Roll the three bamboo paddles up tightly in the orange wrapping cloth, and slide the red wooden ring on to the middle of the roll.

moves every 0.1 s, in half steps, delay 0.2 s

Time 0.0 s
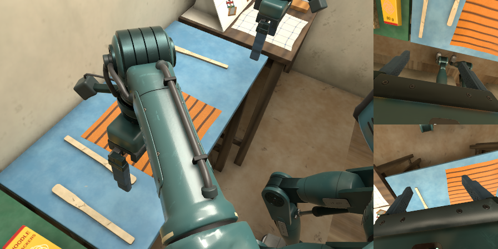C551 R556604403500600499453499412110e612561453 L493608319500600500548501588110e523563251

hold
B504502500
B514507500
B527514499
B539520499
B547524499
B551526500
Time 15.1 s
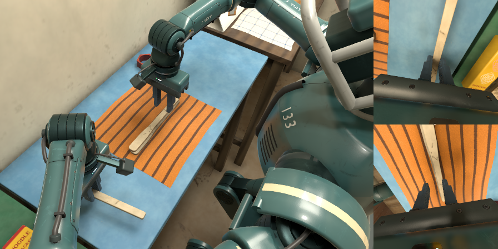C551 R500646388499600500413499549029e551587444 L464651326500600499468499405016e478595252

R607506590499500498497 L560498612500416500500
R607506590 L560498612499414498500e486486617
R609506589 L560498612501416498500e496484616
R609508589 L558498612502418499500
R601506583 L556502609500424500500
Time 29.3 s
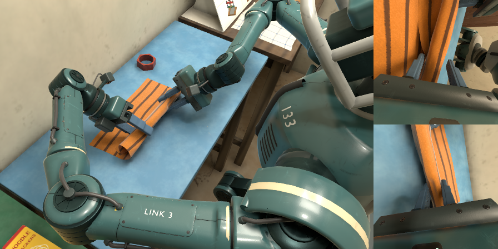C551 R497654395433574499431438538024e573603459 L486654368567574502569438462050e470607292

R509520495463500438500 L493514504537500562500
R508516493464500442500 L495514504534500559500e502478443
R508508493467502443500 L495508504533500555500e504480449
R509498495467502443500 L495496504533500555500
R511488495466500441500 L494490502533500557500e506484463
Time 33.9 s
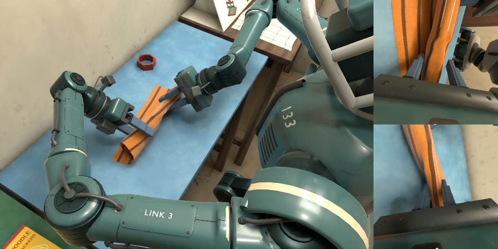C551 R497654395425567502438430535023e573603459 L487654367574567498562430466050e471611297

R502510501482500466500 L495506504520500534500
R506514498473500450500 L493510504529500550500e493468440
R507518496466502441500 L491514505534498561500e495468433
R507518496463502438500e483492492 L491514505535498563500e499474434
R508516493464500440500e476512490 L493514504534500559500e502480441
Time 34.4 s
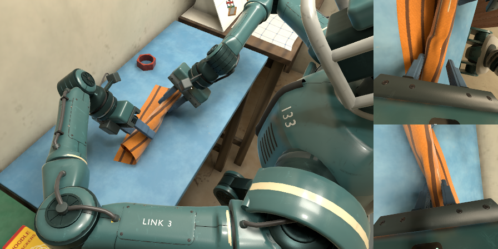C551 R498656395443582494424450542023e572598459 L486655367557582507576450458050e470607289

R508510493465500444500 L495510504533500557500e504482449
R509498495467500445500 L497498503533500557500
R509488495467500443500 L495490504533500557500e505482459
R509484495466502439500 L493488504534500559500
R507480496466502439500 L491486505536502560500
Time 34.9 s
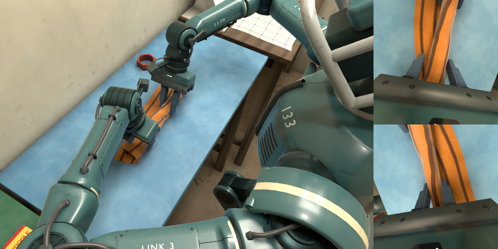C551 R500659393493593465414512549023e565600455 L484658368506593536587513452050e471601274

R507482496467500445500 L491486505533500555500
R505486496472500452500 L491486505528500548470
R504492499483500470500 L495490504519500530500
R502496499494500487500 L497494503508500512500
hold
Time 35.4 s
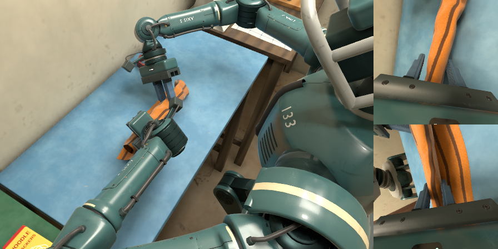C551 R502653392539568438437569535023e552608446 L482654370461568562564569465040e472606268

R501504502
L498498501
R502504499502500501524 L498498501502498499493
R502504499 L498498501502498499504
hold
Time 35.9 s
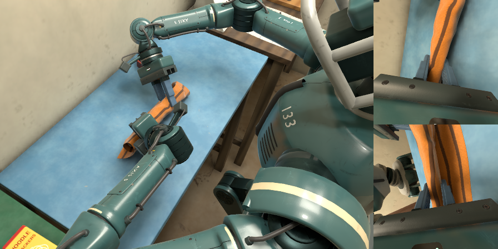C551 R502653392541566437439571534023e552608446 L482654370459566563561571465027e472607268

hold
hold
hold
R497504503509500518503 L504506499489500482500e497478505
R493508504521500538500 L505514496476500461500
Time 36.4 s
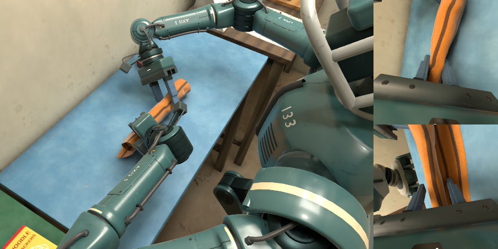C551 R502653392541567438438571535047e552608446 L482654370459566563562571466027e472607268

R493512504532500553500 L505516496470500446500
R491514505536500560500 L507518496466500439500e495492518
R492512507535498563500e552472535 L509516495466502439500e496516528
R493514506534500559500e547470526 L511516495466502439500e495520533
R492506502533500557500 L511510495466500441500e495514539
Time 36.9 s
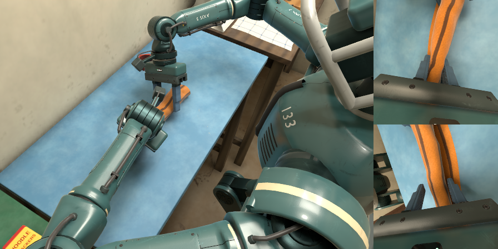C551 R500657393502592460415523548050e563601454 L483658369497591541585524453027e471603272

R494500502531498556500 L511500495467500443500
R493488504531498558500 L509488495467500443500
R493486504534500561500e521486508 L509482495466500441500
R491484505536500560500 L509480495466500439500
R490484503531500556500 L507480496469500444500
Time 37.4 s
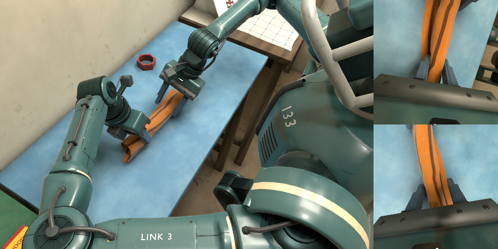C551 R499656394452587488419462545050e572595458 L486657367548587512581462455027e470607286

R491484505526500547462 L506482498474500453500
R494490502517500530500 L504490499483500471500
hold
R498498501
L500500500500502500500
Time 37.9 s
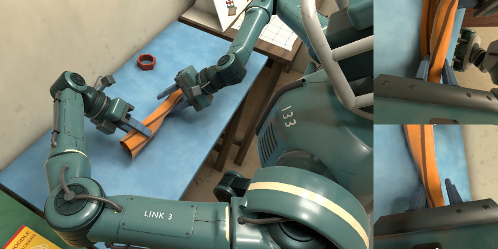C551 R497653395425567503438430535036e572600459 L487654367574567498562430466027e471611297

hold
R498500501 L502500499500500500526
hold
hold
hold
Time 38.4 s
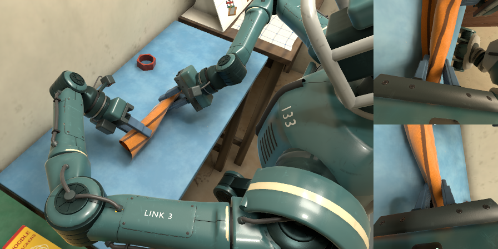C551 R497653395425567503438429534024e572600458 L487654367574567498562430466039e471611297

hold
hold
R500500500498500499500 L500502500502500501500
R502506499491500482500 L498504501509500516500
R506512498481500464500 L495508504518500534500e493476462
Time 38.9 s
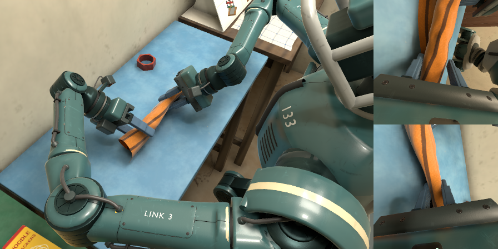C551 R497653395426567503438430535023e572600458 L487654367574567498563430465053e471611296

R508516498473500450500 L493510504529500550500e492468444
R510520497467500443500 L491512505534500559500e495472433
R508518493464500440500e486494494 L493512504534500561500e498474436
R510516493464502442500 L493514504534500559500e502480441
R512514492466502441500 L495510504535500556500e505486444
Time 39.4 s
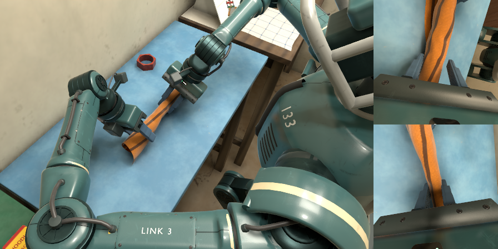C551 R498658394462591483416474547023e570594457 L485657368537591518585475453053e470605282

R512502492467500443500 L495500504533500555500e505490453
R510490493467500443500 L495492504533500555500e505482461
R511484495464500440500e475514484 L493488504534500559500e505486467
R510476493463500438500e477506486 L493484504536500560500e505504474
R508478493467500443500 L493484504533500557500
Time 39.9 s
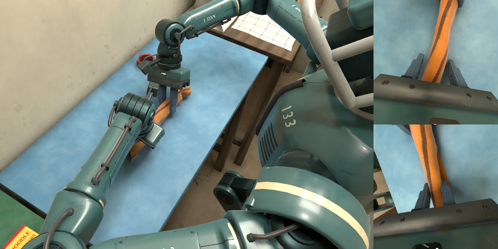C551 R500658393507590457417529547024e563598454 L483657369492590544584530454053e471601272

R507482494473498450500e456550465 L491486505529500550467
R505488496482500466500 L493490504520500532500
L497494503
R502500499
L498498501501500502500
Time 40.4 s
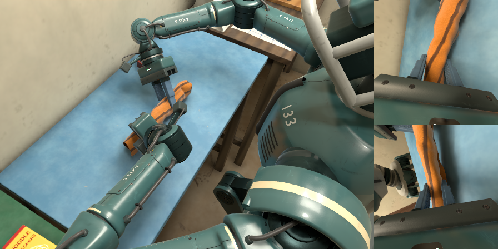C551 R502653392541566437438571535024e552606446 L482654370459567563562570466031e472606268

hold
R502500499499500498526
hold
R502502499500500500500
hold
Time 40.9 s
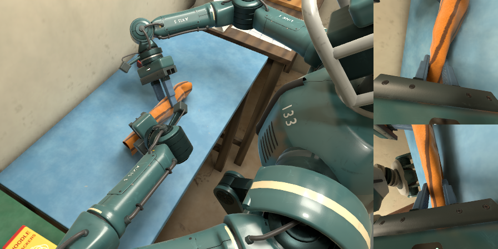C551 R502653392541566437439571534038e552606445 L482654370459566563562571466027e472606268

hold
R500500500
hold
hold
hold
R497498503512500521506 L501502498485500475500
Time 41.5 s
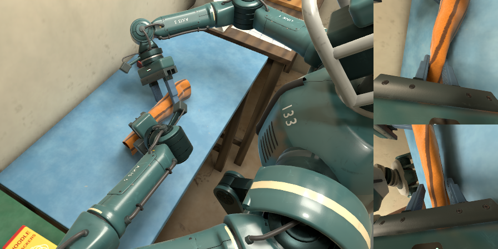C551 R502653392541566437439571535050e552606446 L482654370459566563562571466027e472606268

R493496504524500541500 L505502496472500452500
R491486505530500552500 L508496498466500441500e495476512
R489480505530500554500 L507496496466500439500e497514524
R489474505530500554500e545450526 L509496495465500435500e495538533
R493466504530500554500 L511494495462500434500e494530545
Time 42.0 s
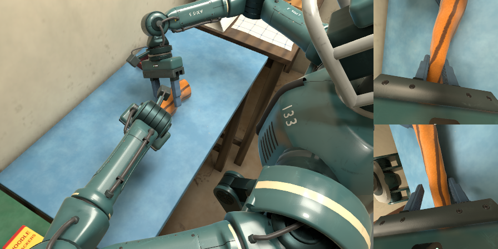C551 R500651393514587453419537546056e560598452 L483654369490589544583532454027e471603271

R500454506527498549500 L511492495466502441500
R510438520517500529500 L510494497482502466500
R515426537509498510503 L500498492494500487500
R509440552520484503500 L484496467
R497466561536468502506 L467494445
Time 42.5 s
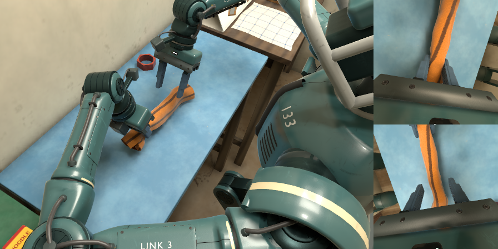C551 R501637398483594471413499549056e572586457 L485652368528593524586486452027e470607279

R485492569549456504500 L462492434
R476506576558448506503 L462492432
R472512577560446507500e480474483 L462492432
R469510573562446507504e486480487 L466494439
R469510572562448507500e491486492 L479496464
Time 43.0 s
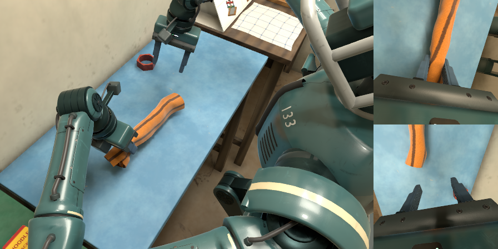C551 R497634416481598508402481505065e570580454 L475650351528593524587486452027e473607263

R467510572560448507503
R464508571561446509500
R466508568561446509504
R468512561560446507500
R471522552554452507500
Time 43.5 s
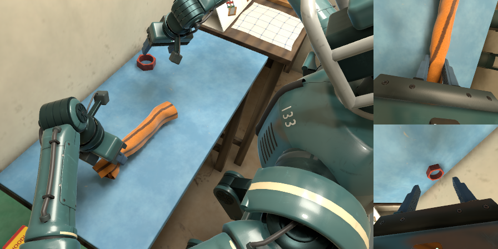C551 R488636436459579546416487448076e570578454 L473650346528593524586486452027e475606260

R482542532533472505500
R493552512
R499534502
R500512500
hold
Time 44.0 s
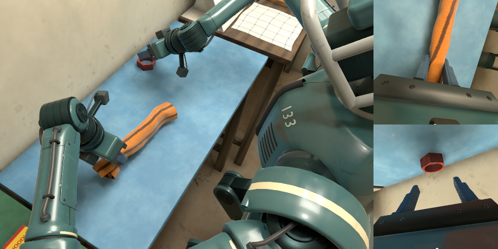C551 R483645443445564554430500429076e570583455 L473650346528593524587486452027e475606260

hold
R492524509500498500500
R485548515500496500500
R483560520500494500500
R482554518e487524498
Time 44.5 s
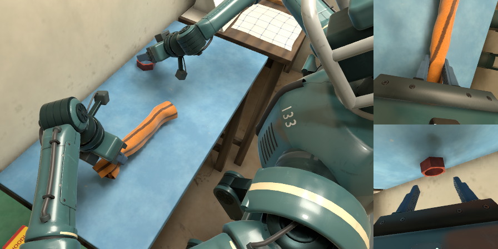C551 R482651445445564553431500428076e569586456 L473650346528593524587486452027e475606260

R485538513500498500500
R490520509
R495508506
hold
hold
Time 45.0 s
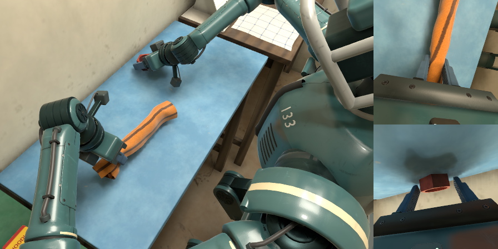C551 R478659448444564552432500427076e567590455 L473650346528593524587486452027e475606260

R500498500500500500469
hold
hold
hold
hold
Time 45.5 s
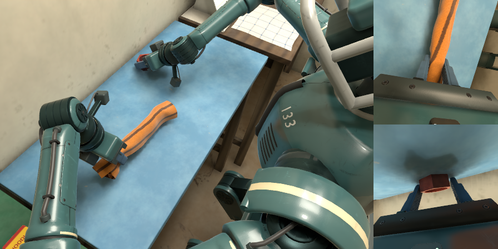C551 R478659448444564552432500426056e566590455 L473650346528593524587486452027e475606260

hold
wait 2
R502470499
R503444495496502499500
R511446482480510497500
R522468469462522497500
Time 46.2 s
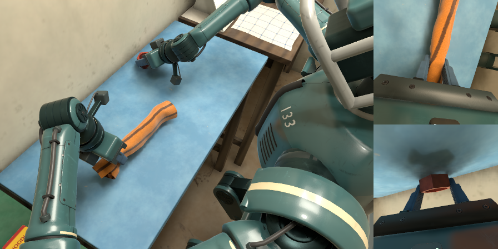C551 R478655448444564552432500427055e567589455 L473650346528593524587486452027e475606260

R530486454447530497500
R536496444438536495500
R538502439436538494500
R538504437436538494500
R538502437434536496500e531512514
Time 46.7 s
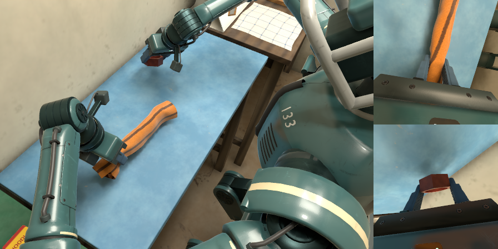C551 R486649437457585531416476451055e572585457 L473650346528593524587486452027e475606260

R538500437434536496500
R535498436434536494500
R534498436434538494500
R534498436434538494500
R534496436434536496500
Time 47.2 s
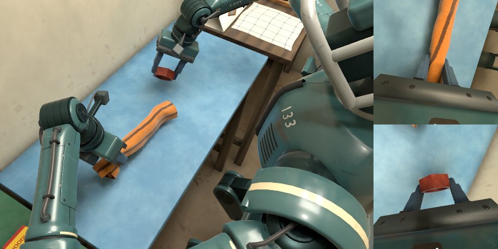C551 R497649418466593484406466507055e582591461 L473650346528593524587486452027e475606260

R532492437434536496500
R529490442438534495500
R519494463462522497500
hold
hold
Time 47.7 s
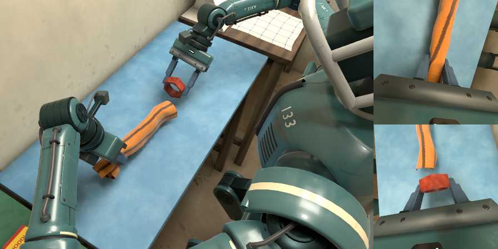C551 R505647404460577450413485548055e593598464 L473650346528593524587486452027e475606260

hold
R501502496487500477500e474496495
R501504489473500451500
R500502485467498443500
R500500485467500443500
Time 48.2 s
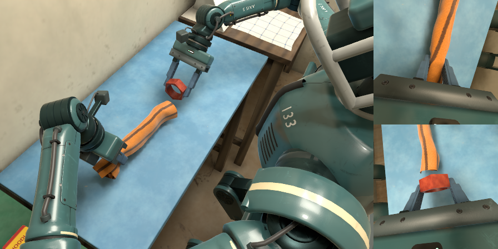C551 R505647402473577442413506549055e589599463 L473650346528593524587486452027e475606260

R500498485467500443500
R500496487470500446500
R500498492480500466500
hold
hold
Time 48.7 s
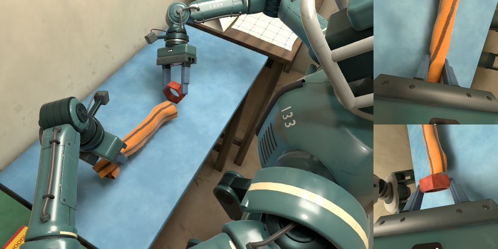C551 R505647399506564423428556541055e575603460 L473650346528593524587486452027e475606260

hold
hold
hold
R502502499500502500500e502492501 L500498500
R508512491500512500500 L500490500
R512522484500522500500 L500482500
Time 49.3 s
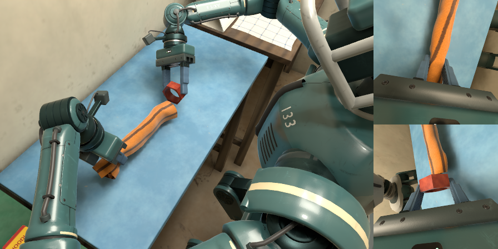C551 R505647399506562422429558540055e574603459 L473650346528593524587486452027e475606260

R511520482500528500500 L500482500
R506512484501526502500 L500486500
R498506486507516508500 L500492500
R494502487515506516500
R491500490521500523500
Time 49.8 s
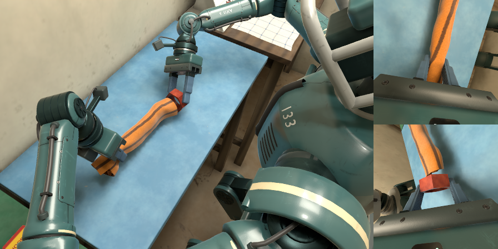C551 R507651394489564424437555555055e582603462 L473646346528593524587486452027e474605260

R490500493524500526500
R487500498525500528500
R485500500525500528500
R485500500525498530500
R486498496528496531500e499470498
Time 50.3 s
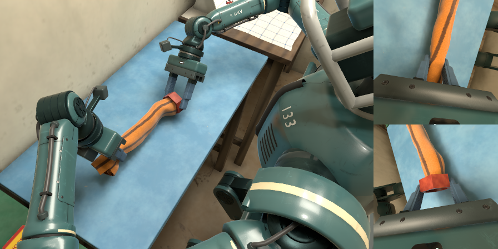C551 R504651393474573437428529563055e584600462 L473646346528593524587486452027e474605260

R487496491528492533500 Le501492496
R488494489528486533500
R486494487527484536500 L500498500
R482494487528482538500
R479490483526482538500
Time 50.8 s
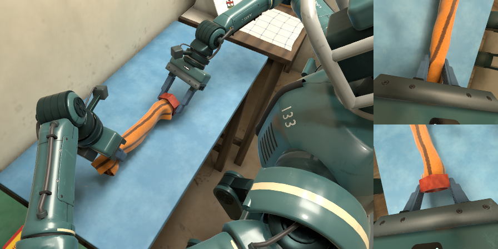C551 R500650391452576455420485558055e583593462 L473646346528593524587486452027e474604260

R478488481523482537500
R484492488513490523500
R494496495
R498498501501500502500
R500500500
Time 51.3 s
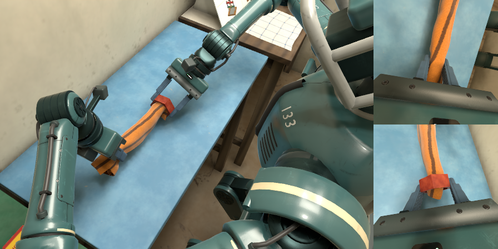C551 R496649387439569460422457545055e581594461 L473646346528593524587486452027e474604260

hold
hold
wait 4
R493500492503500503500
R488500481507500508500
R484498473508500512500
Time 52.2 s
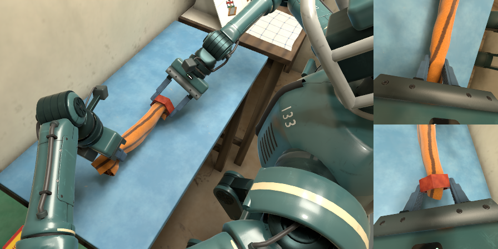C551 R496648387439568461422456544055e580594461 L473646346528593524587486452027e474604260

R481496472506500513500
R483496471505500511500e468508489
R485494475505500509500e472508489
R491496484e484506494
R496500495501500502500
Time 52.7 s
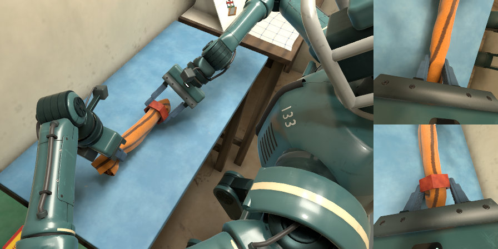C551 R492648381433565464426447542055e573597459 L473646346528593524587486452027e474604260

hold
hold
hold
R491498482496500493500
R479496464492500486500
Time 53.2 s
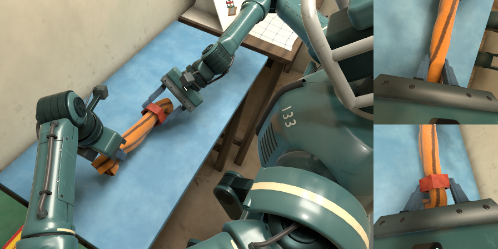C551 R490648378431563465428444541055e571599458 L473646346528593524587486452027e474604260

R472494454491500484500
R473494451491500484500e444478466
R474494453491500484500
R476494459492500486500
R482494468492500488500
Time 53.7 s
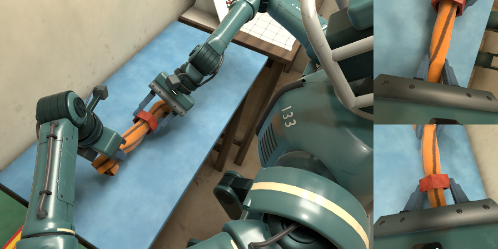C551 R485646368440569460421457544055e558594450 L473646346528593524587486452027e474604260

R488498479495500491500 L500502500
R493510490 L500514500
R497524497 L500530500
R502532499 L500538500
R502534499 L500540500
